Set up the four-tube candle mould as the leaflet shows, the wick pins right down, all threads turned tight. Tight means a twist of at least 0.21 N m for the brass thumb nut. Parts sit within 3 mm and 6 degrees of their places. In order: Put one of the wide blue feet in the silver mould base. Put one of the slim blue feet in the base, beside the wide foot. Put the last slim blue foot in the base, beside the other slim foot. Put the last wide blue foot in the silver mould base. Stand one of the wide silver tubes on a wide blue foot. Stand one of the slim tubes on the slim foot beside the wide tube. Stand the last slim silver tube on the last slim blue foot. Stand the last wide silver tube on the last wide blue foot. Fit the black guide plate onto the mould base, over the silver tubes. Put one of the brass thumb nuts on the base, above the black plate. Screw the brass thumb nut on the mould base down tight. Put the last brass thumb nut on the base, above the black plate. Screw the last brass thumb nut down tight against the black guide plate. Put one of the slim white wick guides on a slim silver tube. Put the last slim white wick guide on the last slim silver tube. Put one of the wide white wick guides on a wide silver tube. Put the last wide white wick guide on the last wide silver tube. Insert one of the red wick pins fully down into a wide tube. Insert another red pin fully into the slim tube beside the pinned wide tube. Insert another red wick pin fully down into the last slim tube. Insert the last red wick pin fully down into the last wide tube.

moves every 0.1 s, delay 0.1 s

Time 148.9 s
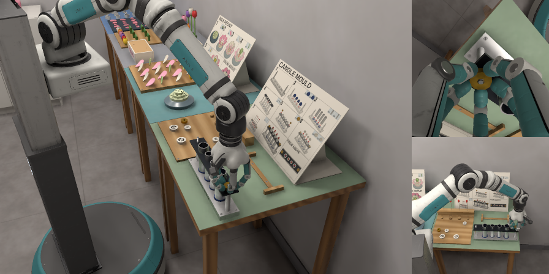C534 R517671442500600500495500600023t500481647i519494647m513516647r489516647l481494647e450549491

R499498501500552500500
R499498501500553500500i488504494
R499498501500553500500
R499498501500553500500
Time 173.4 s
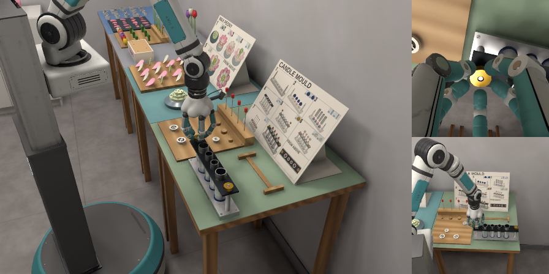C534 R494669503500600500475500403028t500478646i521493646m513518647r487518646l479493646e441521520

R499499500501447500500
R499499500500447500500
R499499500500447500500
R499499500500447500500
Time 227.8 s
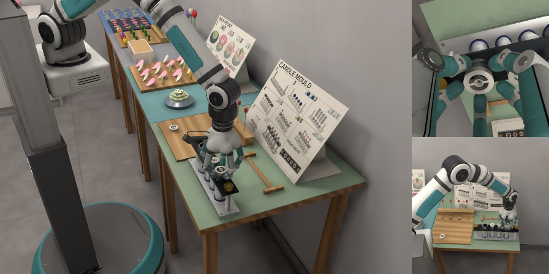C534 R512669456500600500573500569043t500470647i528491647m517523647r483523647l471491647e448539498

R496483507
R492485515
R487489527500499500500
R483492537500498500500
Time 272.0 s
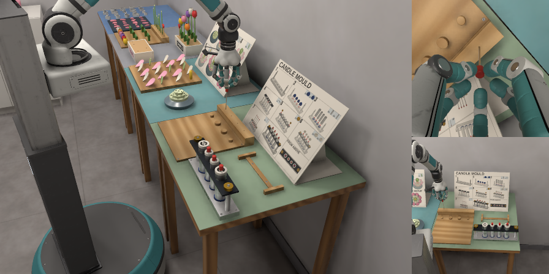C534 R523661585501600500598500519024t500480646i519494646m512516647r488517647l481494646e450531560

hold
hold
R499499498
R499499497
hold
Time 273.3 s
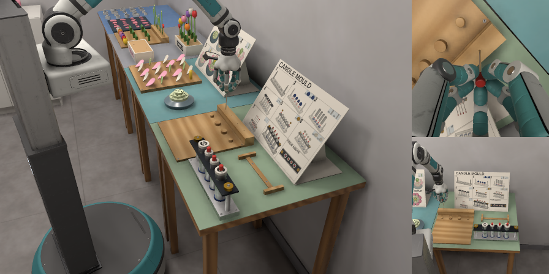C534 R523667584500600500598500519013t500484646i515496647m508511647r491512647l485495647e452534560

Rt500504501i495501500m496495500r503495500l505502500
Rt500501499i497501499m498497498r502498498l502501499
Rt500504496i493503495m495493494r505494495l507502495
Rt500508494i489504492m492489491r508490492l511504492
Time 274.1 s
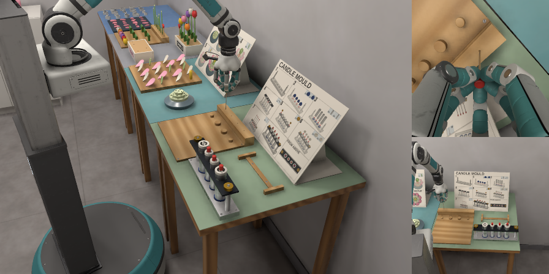C534 R523666584500600500598500519007t500487646i511496646m506509647r493509647l488496646e452534560

R499475499
R499471497
R497473490
R495477480
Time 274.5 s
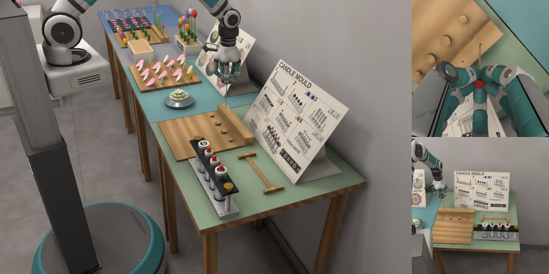C534 R523656584500600500598500519007t500487646i511496646m506509647r493509647l488496646e448529559

R492478467500499500500
R490477457
R488478451
R487480449
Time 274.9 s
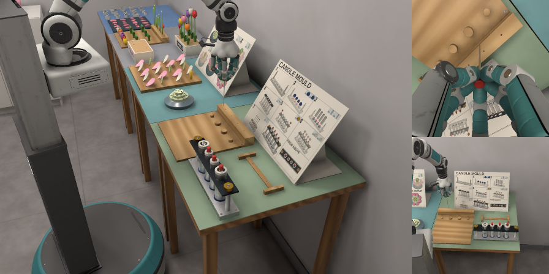C534 R519646569500600500598500520007t500487646i511496646m506509647r493509647l488496646e442521551

R487482449
R487484449500499500500
R487485448
R487485447
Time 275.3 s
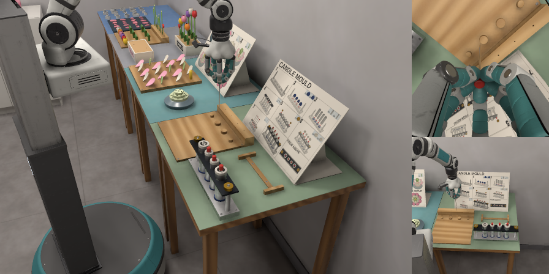C534 R513639546501600501598499520007t500487646i511496646m506509647r493509647l488496646e434514542

R487486447499499501500
R487488448
R487489448
R486489447
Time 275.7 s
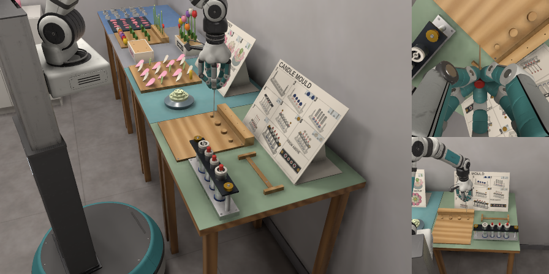C534 R508634524500600501598500521007t500487646i511496646m506509647r493509647l488496646e427511534

R486490447499499500500
R487493448m493490493
R488497451
R489500457
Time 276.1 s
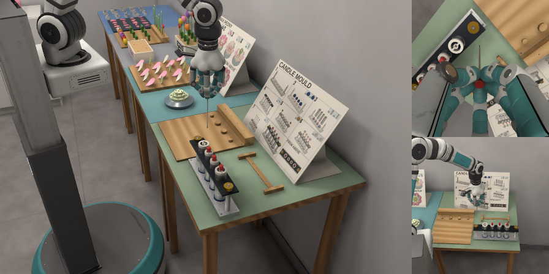C534 R502630501500600500597500522007t500487646i511496646m506509647r493509647l488496646e423509527

R492505470
R495508483
R497506493
hold
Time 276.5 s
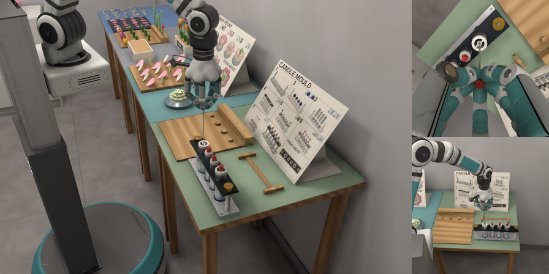C534 R499633489500600500597500522007t500487646i511496646m506509647r493509647l488496646e423510522

hold
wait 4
R499499501
hold
hold
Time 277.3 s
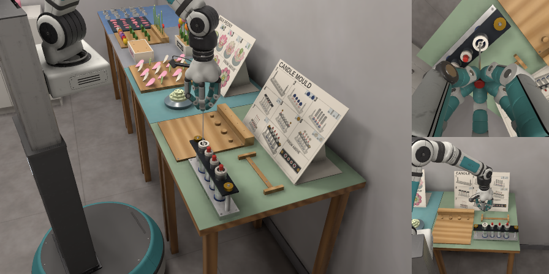C534 R499633489500600500597500522007t500487646i511496646m506509647r493509647l488496646e424510521

hold
R500503500500500499500
R500507500500500498500
R499507500
R499506500
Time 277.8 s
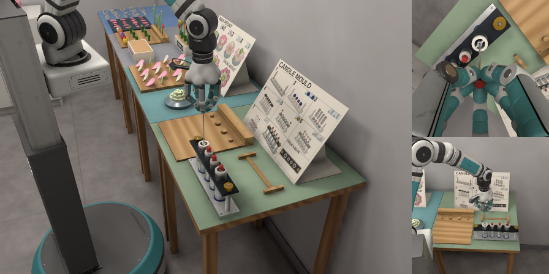C534 R499635489501600500597499522007t500487646i511496646m506509647r493509647l488496646e424510521

R499506500
R500508500
R500512500
R499518501
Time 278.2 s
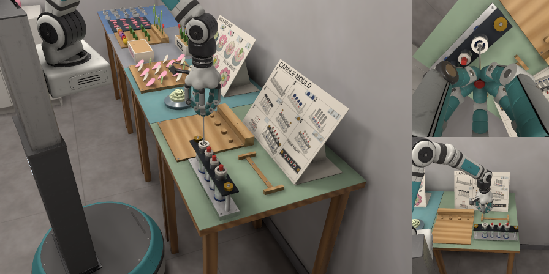C534 R500639489501600500597499522007t500487646i511496646m506509647r493509647l488496646e426511521

R499525501
R499531500
R499533500
R499531500
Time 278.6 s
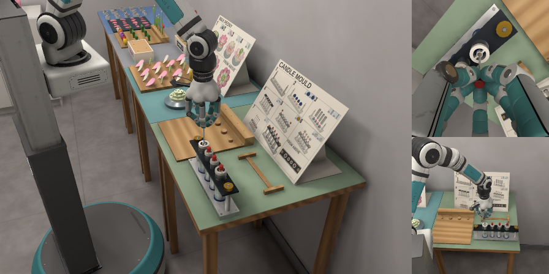C534 R500650489501600500597499522007t500487646i511496646m506509647r493509647l488496646e431515518

R499525501t500509495i489503494m494490494
R499520501
R499516500
R499512500
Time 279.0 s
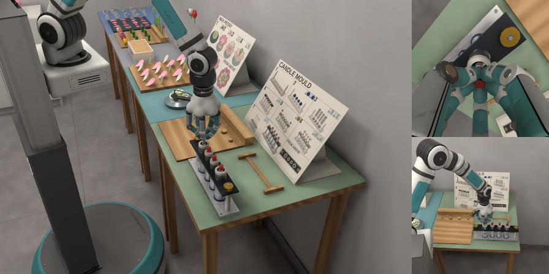C534 R500661489501600500597499522007t500487646i511496646m507509647r493509647l488496646e438520515

R499509500
R499507500
R499504500
hold
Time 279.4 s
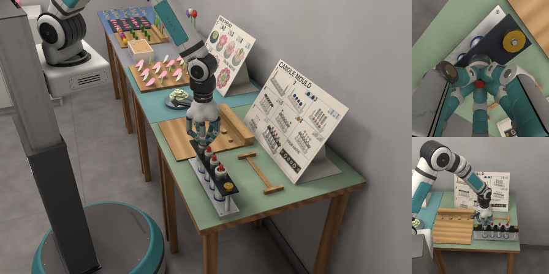C534 R500666489501600500597499522007t500487646i511496646m507509647r493509646l488496646e440523514

hold
Rt500504498i494501497m497495497r503495497l506502497
Rt500499500i499500500m500499500r500499500l501500500
Ri501500500m500501500r500501500l499500500
Rm501501500r500501500
Rt500499499i501500499r500501499l499500499
Rt500499500i501500500m501501500r499501500
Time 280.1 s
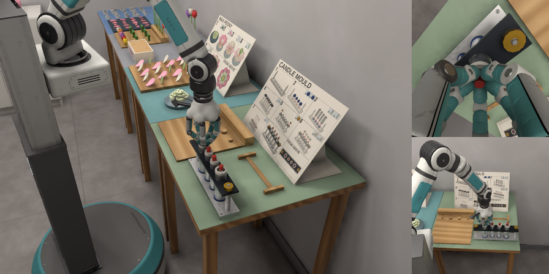C534 R500665489502600500597499522011t500485646i513495646m507510647r492510647l486495646e440523514

Rt500495500i505498500m503505500r497504500l495498500
Rt500491501i510497500m508511500r494509500l491497500
Rt500489500i515496499m511515499r492511499l489497500
Ri512497500m510514499r494509500l492498500
Rt500497500i506498501m505507500
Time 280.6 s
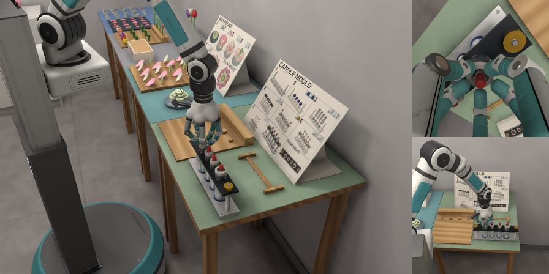C534 R500666489501600500597499522032t500475646i523493646m515520646r487518646l478493646e441523514

Ri501500501m500500501r499502501
R499494500i498500501m498497501
R499485500
R495477502m498498500r500499500
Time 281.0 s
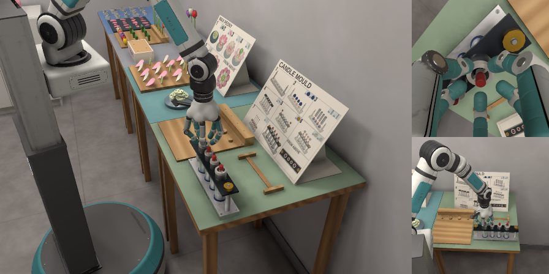C534 R500664489501600500597499522038t500474646i526492647m517523647r484522647l475492646e440523514

R488473504m499499500
R477472507
R464473511500500501500
R457477513
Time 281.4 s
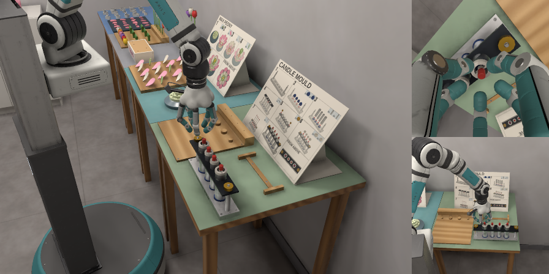C534 R493653491502600500597499522036t500474647i525492647m515521647r484521647l475492646e432515518

R456482513
R463488511
R473493508501500501500
R484496505
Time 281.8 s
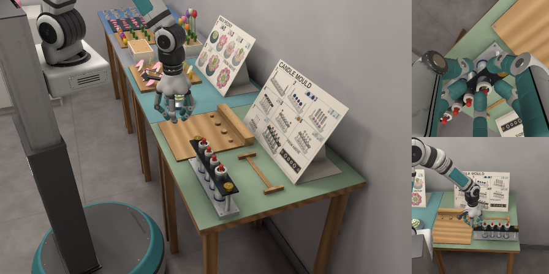C534 R476646497501600500597499522036t500474647i525492647m515521647r484521647l475492646e416507524

hold
hold
R500500500
hold
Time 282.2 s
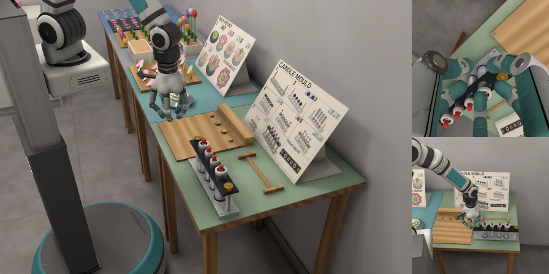C534 R473646498500600500597500522036t500474647i525492647m515521647r484521647l475492646e413505525

hold
hold
hold
hold
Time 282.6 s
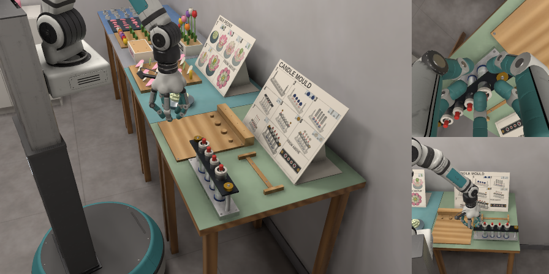C534 R473646498500600500597500522036t500474647i525492647m515521647r484521647l475492646e413505525

hold
hold
hold
hold
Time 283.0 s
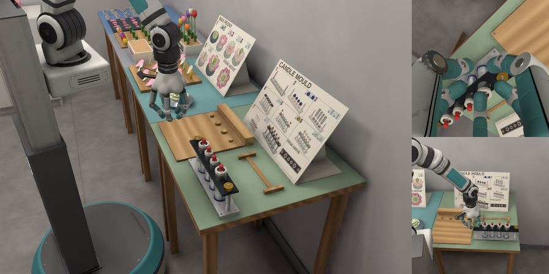C534 R473646498500600500597500522036t500474647i525492647m515521647r484521647l475492646e413505525

done
